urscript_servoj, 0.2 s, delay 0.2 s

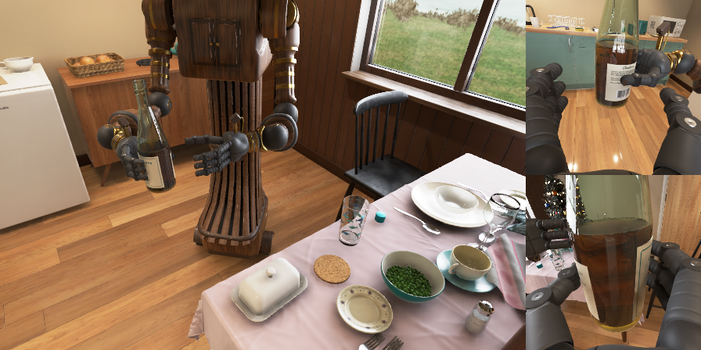R joints 23 -3 77 83 -59 12, 697 -12 257, 50 86 2, 86 -50 -1, 71, tips 0 -44 144, 23 45 147, 0 44 147, -23 44 146. L joints 16 7 92 85 -62 22, 650 81 272, 50 -86 -4, -86 -50 2, 120, tips 0 70 145, 23 -68 147, 0 -68 147, -23 -68 147. Torso joints 785. Camera 1393 387 715, -83 -13 -55, -17 99 2
servoj([0.3930, -0.0503, 1.3512, 1.4412, -1.0372, 0.2029]) # right
rq_move(111) # right
set_thumb([0.000, -0.044, 0.144]) # right
set_index([0.023, 0.045, 0.147]) # right
set_middle([0.000, 0.044, 0.147]) # right
set_ring([-0.023, 0.044, 0.146]) # right
servoj([0.2712, 0.1214, 1.6022, 1.4784, -1.0787, 0.3897]) # left
rq_move(13) # left
set_thumb([0.000, 0.070, 0.145]) # left
set_index([0.023, -0.068, 0.147]) # left
set_middle([0.000, -0.068, 0.147]) # left
set_ring([-0.023, -0.068, 0.147]) # left
set_torso([0.785])

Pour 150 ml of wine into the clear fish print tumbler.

servoj([0.3911, -0.0500, 1.3595, 1.4398, -1.0384, 0.2080]) # right
rq_move(141) # right
set_thumb([0.000, -0.009, 0.136]) # right
set_index([0.023, 0.026, 0.145]) # right
set_middle([0.000, 0.025, 0.144]) # right
set_ring([-0.023, 0.024, 0.144]) # right
servoj([0.2831, 0.0844, 1.5800, 1.4931, -1.0739, 0.3280]) # left
set_thumb([0.000, 0.069, 0.145]) # left
set_index([0.023, -0.068, 0.146]) # left
